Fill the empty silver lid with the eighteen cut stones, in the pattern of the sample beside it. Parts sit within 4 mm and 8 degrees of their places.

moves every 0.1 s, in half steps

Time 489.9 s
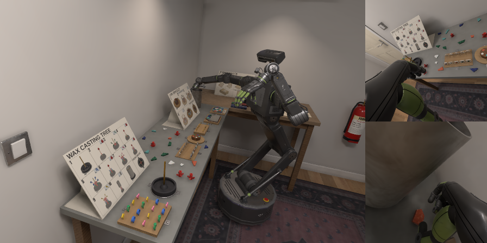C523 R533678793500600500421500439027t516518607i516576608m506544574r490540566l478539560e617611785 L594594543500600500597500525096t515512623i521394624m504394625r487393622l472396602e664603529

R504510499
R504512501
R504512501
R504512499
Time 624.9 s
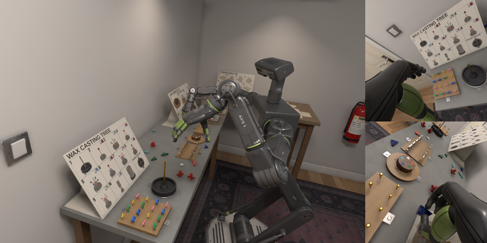C523 R524665637500600500469500405005t518532607i518559608m507544564r490543557l479541552e600607654 L515594431500600500600500495096t515512623i521394624m504394625r487393622l472396602e578603397

R499504502500498500500
Rt500504497i501494497 B499497497
Rr500500499 B498487489
Rm500501499 B496474477
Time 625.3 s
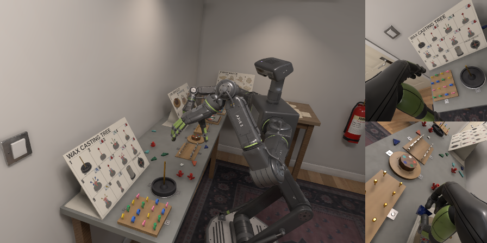C523 R526665642500600500468501405005t518532607i518559608m507544564r490543557l479541552e602607656 L513595435500600501600500493096t515512623i521394624m504394625r487393622l472396602e576603400

Rl500500499 B493462466
B490453458
B489447453
B489447452
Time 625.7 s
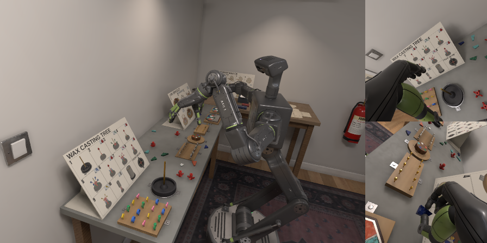C523 R550666677500600500456500410005t518532607i518559608m507545563r490543556l478541551e624607677 L510593474500600500598500479096t515512623i521394624m504394625r487393622l472396602e567603426

B490450455
B491457461
B493467470
B496480481
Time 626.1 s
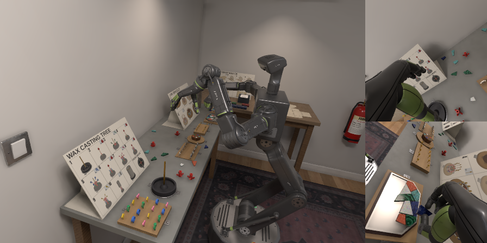C523 R572666702500600499446499416005t518532607i518559608m507545563r490543556l478541551e648607696 L511593505500600499595500469096t515512623i521394624m504394625r487393622l472396602e562604453

hold
hold
hold
hold
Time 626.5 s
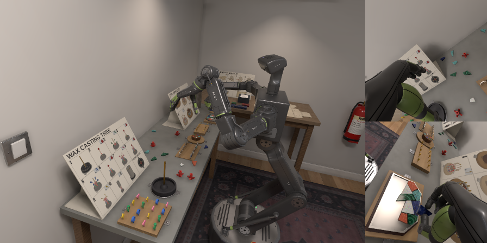C523 R572665701500600500446500416005t518532607i518559608m507545563r490543556l478541551e650607697 L509594503500600500595500469096t515512623i521394624m504394625r487393622l472396602e562604455

hold
hold
hold
hold
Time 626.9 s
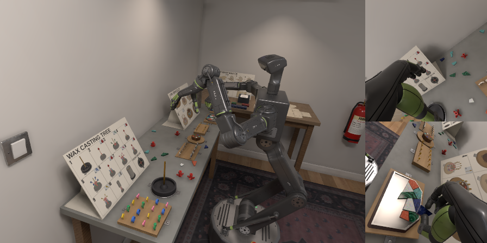C523 R573666702500600500446500416005t518532607i518559608m507545563r490543556l478541551e650607697 L510594505500600500595500468096t515512623i521394624m504394625r487393622l472396602e561603456

hold
R514500504500494500500
R531504512500490500500
R535518515500486500500
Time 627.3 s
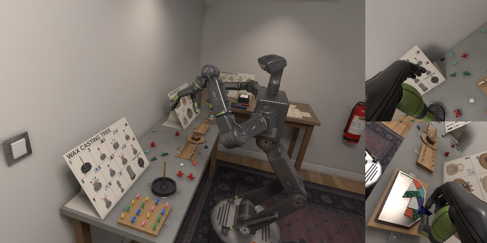C523 R577666704500600500450500413005t518532607i518559608m507545563r490543556l478541551e652607697 L510594505500600500595500468096t515512623i521394624m504394625r487393622l472396602e561603456

R531532514500482500500
R519538507502484499500
R506532500502488499500
R502518499
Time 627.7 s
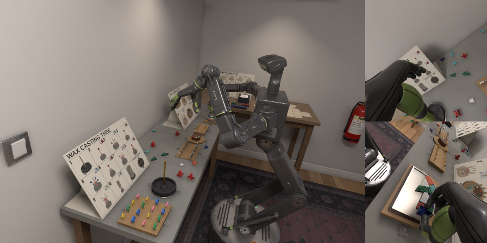C523 R580673705500600500460500408005t518532607i518559608m507545563r490543556l478541551e650609697 L510594505500600500595500468096t515512623i521394624m504394625r487393622l472396602e561603456

R502506499
hold
hold
hold
hold
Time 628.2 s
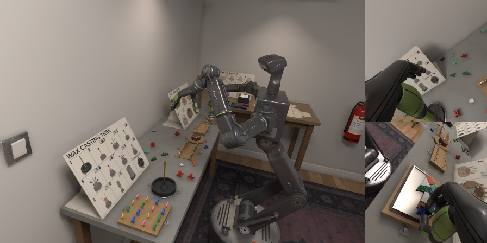C523 R580674705500600500460500408005t518532607i518559608m507545563r490543556l478541551e650609697 L510594505500600500595500468096t515512623i521394624m504394625r487393622l472396602e561603456

R499500498
hold
R501500498
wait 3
R502506499
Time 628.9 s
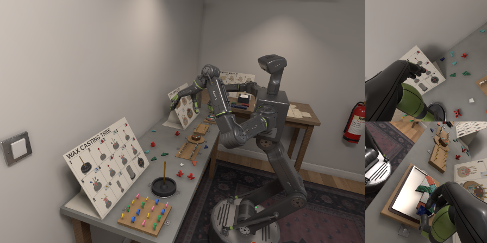C523 R580673705500600500460500408005t518532607i518559608m507545563r490543556l478541551e650609697 L510594505500600500595500468096t515512623i521394624m504394625r487393622l472396602e561603456

R502510501500498500500
R502512501
R502510499
R502508499
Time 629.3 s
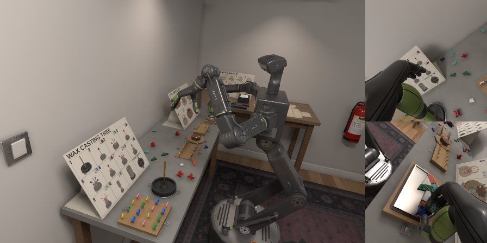C523 R580675705500600500461500408005t518532607i518559608m507545563r490543556l478541551e650610697 L510594505500600500595500468096t515512623i521394624m504394625r487393622l472396602e561603456

R502508499
R501506498
R498504494
R498502494
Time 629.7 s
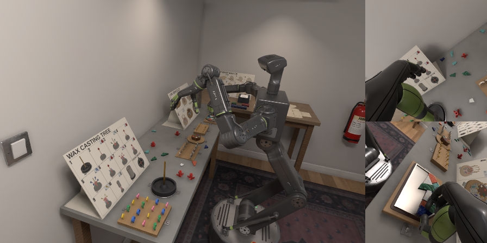C523 R580677705500600500460500408005t518532607i518559608m507545563r490543556l478541551e649610697 L510594505500600500595500468096t515512623i521394624m504394625r487393622l472396602e561603456

R498500494
R498500494
hold
hold
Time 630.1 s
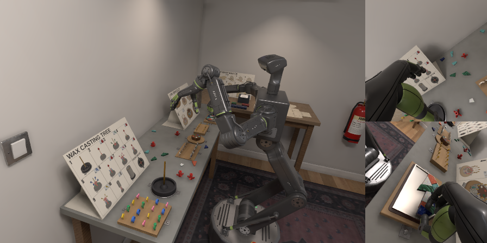C523 R579676704500600500460500408005t518532607i518559608m507545563r490543556l478541551e649610697 L510594505500600500595500468096t515512623i521394624m504394625r487393622l472396602e561603456

hold
R502498499
R502494499
R502494499
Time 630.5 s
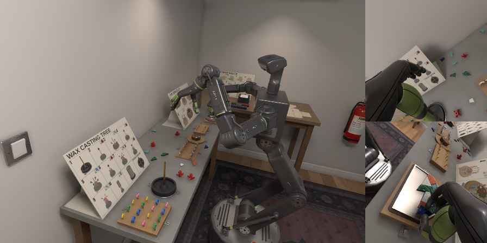C523 R579676704500600500460500408005t518532607i518559608m507545563r490543556l478541551e649610697 L510594505500600500595500468096t515512623i521394624m504394625r487393622l472396602e561603456

hold
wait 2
R502500499
R503500503498500499500
R504500505497500497500
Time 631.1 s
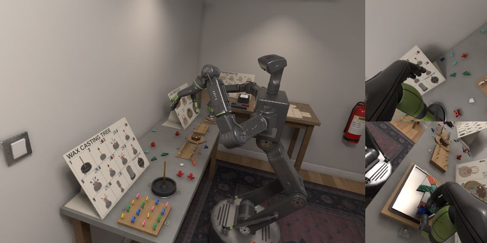C523 R580675705501600499461500408005t518532607i518559608m507545563r490543556l478541551e649610697 L510594505500600500595500468096t515512623i521394624m504394625r487393622l472396602e561603456

R501504504
R501508502
R502508499
R501506496
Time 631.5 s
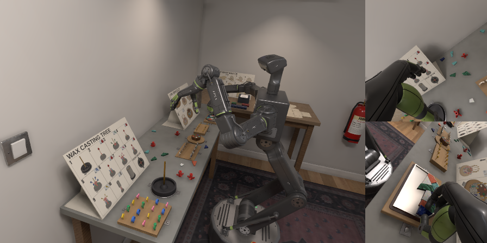C523 R580676705502600499461500408005t518532607i518559608m507545563r490543556l478541551e648610697 L510594505500600500595500468096t515512623i521394624m504394625r487393622l472396602e561603456

R500504494
R500502494
hold
hold
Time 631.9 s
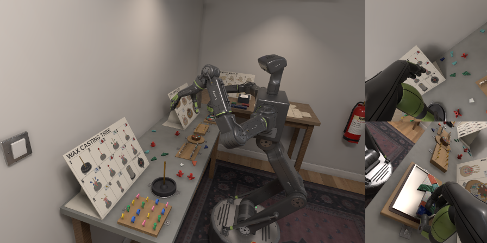C523 R579677704502600499461500408005t518532607i518559608m507545563r490543556l478541551e648610697 L510594505500600500595500468096t515512623i521394624m504394625r487393622l472396602e561603456

hold
hold
R504502499
R504506499
R502508499t500503498i501495498
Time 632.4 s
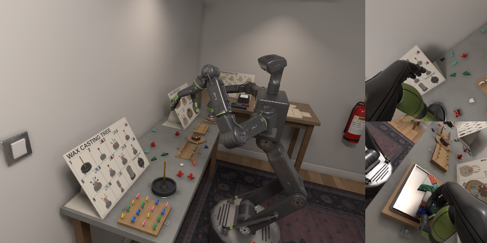C523 R579677704502600499461499408005t518532607i518559608m507545563r490543556l478541551e648610697 L510594505500600500595500468096t515512623i521394624m504394625r487393622l472396602e561603456

Rt500501499i500498499
Rt500499500i500501501
Rt500497500i500504501
Rt500496501i499505501
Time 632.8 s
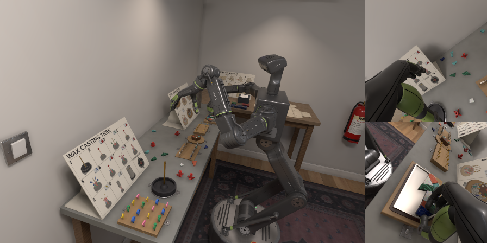C523 R579677704502600499461500408009t518530607i518562609m507545563r490543556l478541551e648611697 L510594505500600500595500468096t515512623i521394624m504394625r487393622l472396602e561603456

Rt500498500i499505500m500499502r500499501l500499501
Rt500500499i500502499m500499505r500497503l501497503
Rm500500506r500498506l500499504
Rt500501499m499500506r500500505l500499503
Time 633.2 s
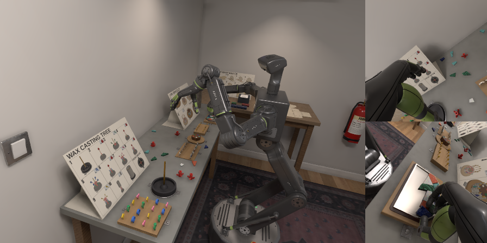C523 R580677704502600499461500408011t518529607i518564608m507545568r490540561l478539554e648611697 L510594505500600500595500468096t515512623i521394624m504394625r487393622l472396602e561603456

Rm499500505r500500503l500501504
Rm500499505r500500502
Rm500500502r500500502l500501503
R501502498m500500502r500500502l500500502
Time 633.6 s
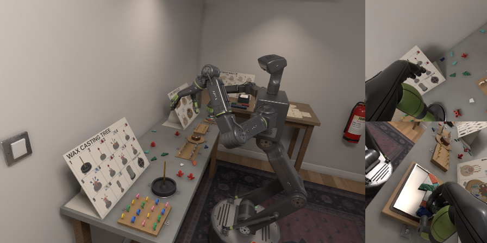C523 R579677704502600499461500408010t518529606i518565608m506544573r490541564l478540558e648611697 L510594505500600500595500468096t515512623i521394624m504394625r487393622l472396602e561603456

Rm500500501r500500502
R502502501r500500502
R503502503l501499501
R503502503
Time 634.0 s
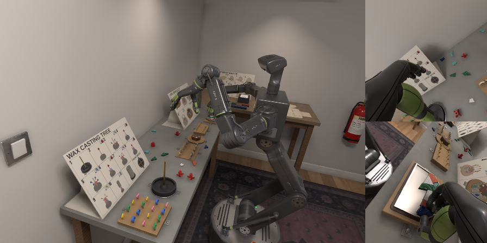C523 R580678705502600499461500408010t518529606i518565608m506544574r490540566l479539559e648611697 L510594505500600500595500468096t515512623i521394624m504394625r487393622l472396602e561603456

R503502503
R504502505
hold
hold
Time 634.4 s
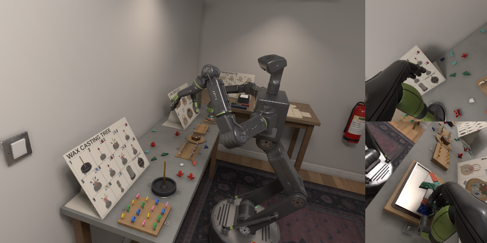C523 R580678706502600499460500408010t518529606i518565608m506544574r490540566l479539560e648611697 L510594505500600500595500468096t515512623i521394624m504394625r487393622l472396602e561603456

hold
hold
R502486499500502500500t499491501i499509500
R501468498500506500500
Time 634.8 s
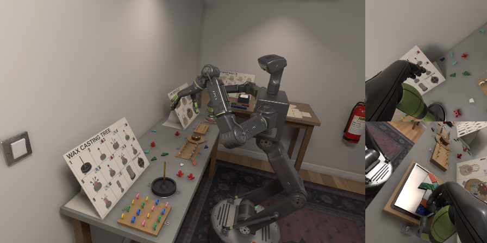C523 R580676706502600499459500409017t517525607i517569608m506544574r490540566l479539560e648611697 L510594505500600500595500468096t515512623i521394624m504394625r487393622l472396602e561603456

R500452485501514502500t499493501
R497446470501520502500t499498499i499502500
R490462443501524502500
R484484417501528502500t500500499
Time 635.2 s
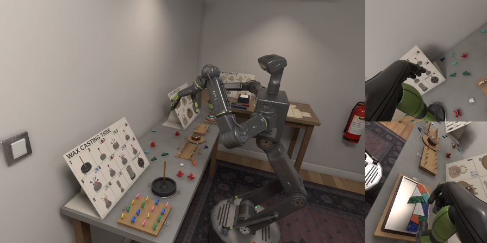C523 R578666696501600499445500416023t516521606i516573608m506544574r490540566l479539560e656607697 L510594505500600500595500468096t515512623i521394624m504394625r487393622l472396602e561603456

R484496415501526502500
R485500427501522502500
R489502447500516500500 L502502499
R494502464500510500500
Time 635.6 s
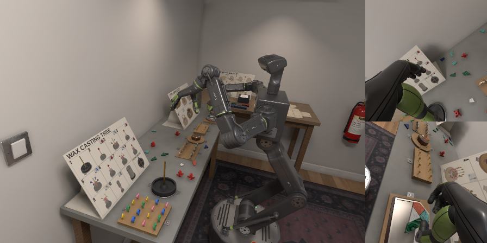C523 R575666682501600500434501425023t516521606i516573608m506544574r490540566l479539560e661606696 L510594505500600500595500468096t515512623i521394624m504394625r487393622l472396602e561603456

R499502482
R500502494499502502500
R502502499
hold
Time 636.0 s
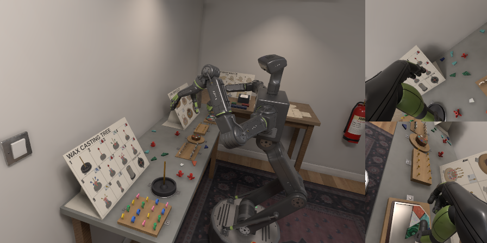C523 R575666681500600500432500426023t516521606i516573608m506544574r490540566l479539560e662606696 L510594505500600500595500468096t515512623i521394624m504394625r487393622l472396602e561603456

hold
hold
R502502499
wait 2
B500501503
B502504510
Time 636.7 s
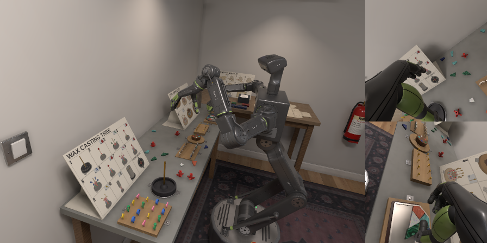C523 R574666680500600500433499426023t516521606i516573608m506544574r490540566l479539560e662606696 L510594504500600500595500469096t515512623i521394624m504394625r487393622l472396602e562603455

B503508521
B505512533
B506516543
B507520552
